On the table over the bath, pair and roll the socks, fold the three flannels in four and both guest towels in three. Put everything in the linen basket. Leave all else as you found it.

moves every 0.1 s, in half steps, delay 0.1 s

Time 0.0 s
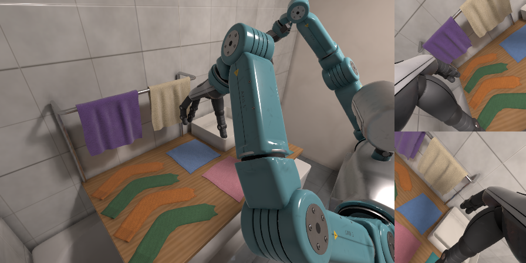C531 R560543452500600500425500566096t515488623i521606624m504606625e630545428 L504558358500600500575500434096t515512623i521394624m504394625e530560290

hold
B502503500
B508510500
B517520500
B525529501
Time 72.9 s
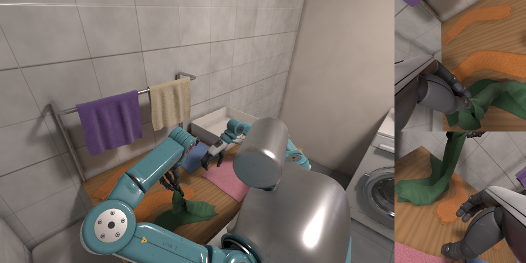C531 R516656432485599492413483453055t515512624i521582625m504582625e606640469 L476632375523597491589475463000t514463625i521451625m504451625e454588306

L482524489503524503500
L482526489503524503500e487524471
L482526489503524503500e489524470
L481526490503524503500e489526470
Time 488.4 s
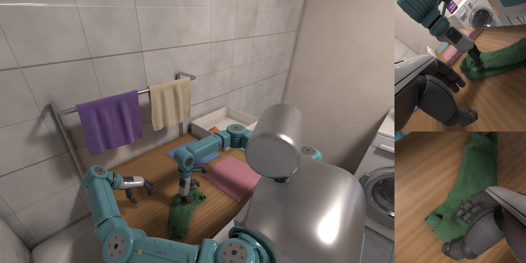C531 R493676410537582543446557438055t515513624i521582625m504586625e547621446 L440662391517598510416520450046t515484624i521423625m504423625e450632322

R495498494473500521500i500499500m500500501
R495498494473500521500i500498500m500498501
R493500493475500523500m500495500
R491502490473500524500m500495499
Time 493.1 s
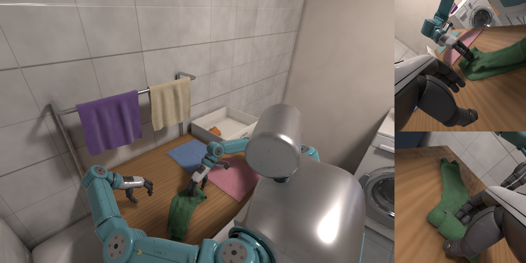C531 R498682415488599489427483433045t515518624i521578625m504578625e587643462 L440662391517598510416520450046t515484624i521423625m504423625e450632322

R504500504497500503500t500499500i500497500m500498500
R505500506497500503500t500504500i500496500m500497500
R505500506498500504500t500506499i500495499m500496499
R504500504498500504500t500506499
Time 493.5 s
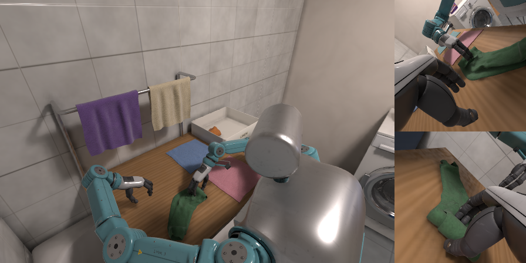C531 R499682416486598487428481434037t515522624i521573625m504575625e590643462 L440662391517598510416520450046t515484624i521423625m504423625e450632322

R504500504497500503500t500505500i500496500m500496500
R505500503497500503500t500502500i500498500m500498500
Rt500500501
Rt500499500i500499500m500498500
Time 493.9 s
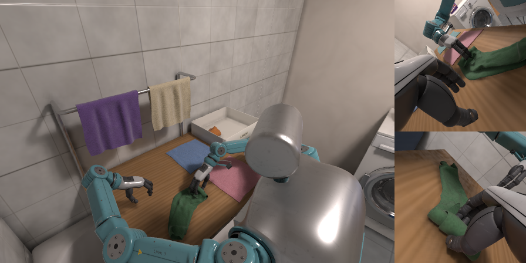C531 R500682417483597485428478434028t515527624i521569625m504571625e592644462 L440662391517598510416520450046t515484624i521423625m504423625e450632322

Rt500499500
Rt500499500
R500502500499500501500t500501500
R500502500496500504500t500505499i500497500m500498500
R497500500494500505500i500496500
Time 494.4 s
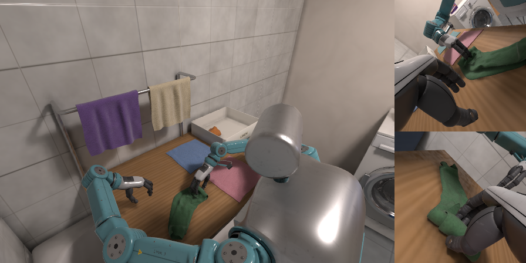C531 R500682417483597484428477434027t515526624i521568625m504569625e593644462 L440662391517598510416520450046t515484624i521423625m504423625e450632322

R497500500493500507500t500505500m500498500
R499500499492500509500t500503500i500497500m500498500
R499502499492500509500t500503500i500497500m500497500
R497500497494500508500t500503499i500496499
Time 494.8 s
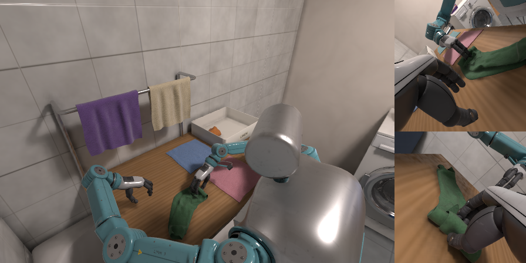C531 R499682416477595479430469436019t515531623i521564625m504566625e595647461 L440662391517598510416520450046t515484624i521423625m504423625e450632322

R496500498493500507500t500503499m500497499
R499500499493500507500t500503500m500498500e509504498
R499502499491500508500t500502500i500498500e509506498
R499502499492500509500t500502500m500499500
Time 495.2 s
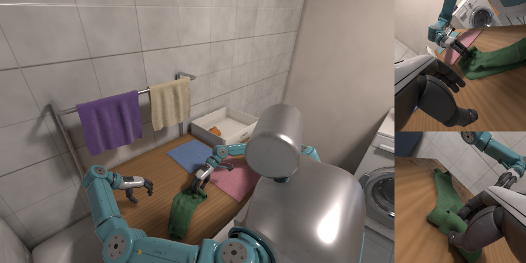C531 R499682416472592474432462437013t516534623i521561624m504563624e597648461 L440662391517598510416520450046t515484624i521423625m504423625e450632322

R497502497494500508500t500502500i500498500m500498500
R497502497493500507500t500503500i500498500
Ri500497500m500498500
Rt500503499m500498499
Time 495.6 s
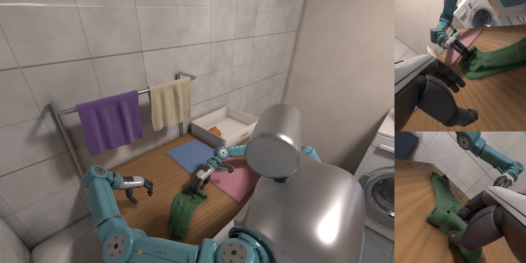C531 R498682415467589469434455440010t516536623i521560625m504562625e598651460 L440662391517598510416520450046t515484624i521423625m504423625e450632322

Rt500504499i500496499m500497500
hold
Rm500498500
Rm500498499
Rt500504499i499496499
hold
R500496500504500496500
R501492501510498491500m500498500
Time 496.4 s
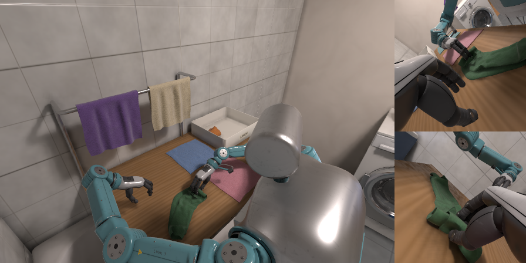C531 R498682415467589469434455440008t515536623i521558625m504560625e597650460 L440662391517598510416520450046t515484624i521423625m504423625e450632322

R501488501515498484500
R501486501520498480500
R501484501523498477500t501505499m500498499
R501484501521498476500
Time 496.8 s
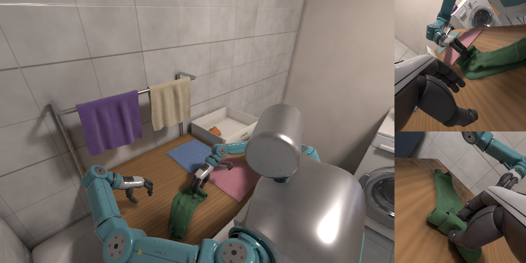C531 R499680416479596480431471434008t515536623i521558625m504559625e591643462 L440662391517598510416520450046t515484624i521423625m504423625e450632322

R500486503521498476500i500496499
R500486503523498477500
R501486501524498476500
R501486501524498476500t500506498
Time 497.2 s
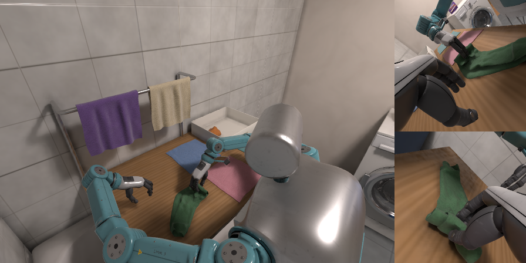C531 R500677417496600496429495430007t515536624i521558625m504558625e582636463 L440662391517598510416520450046t515484624i521423625m504423625e450632322

R500488503524498479500
R500488503524500479500e452460492
R501490501523500477500m500498500
R499492499523498477500
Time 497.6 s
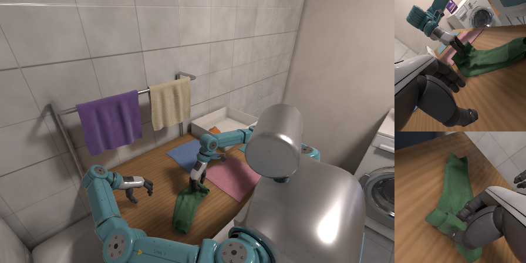C531 R500674418513598514430519431007t515536624i521558625m504558625e571628461 L440662391517598510416520450046t515484624i521423625m504423625e450632322

R499496499524496476500
R497498497524498476500i500496499m500498499
R496500496524496479500
R493500493524496479500
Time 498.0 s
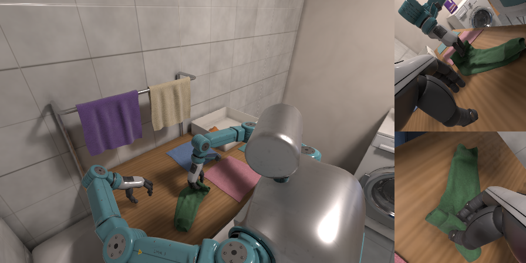C531 R501673419530590531437543435007t515536624i521558625m504558625e560623456 L440662391517598510416520450046t515484624i521423625m504423625e450632322

R493502490524496479500
R492502488524496479500
R491502487524494479500
R491502487524494479500
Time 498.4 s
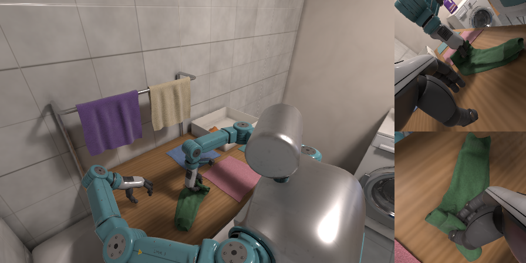C531 R500673417542578547447563443007t515536624i521557625m504558625e548619447 L440662391517598510416520450046t515484624i521423625m504423625e450632322

R488504487524494479500
R487504485522494480500
R486510478516492488500
R484514476510488493500
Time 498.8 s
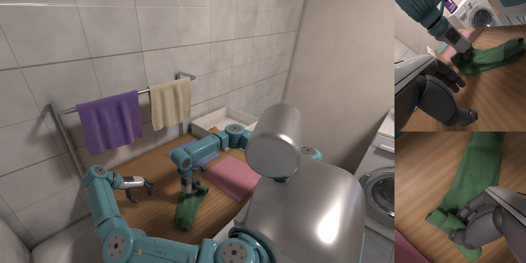C531 R497673415551562560461579452007t515536624i521557625m504558625e539618436 L440662391517598510416520450046t515484624i521423625m504423625e450632322

R484516476504488496500
R481514476499490501500e484500476
R483508478490490509500
R485502481481490515500
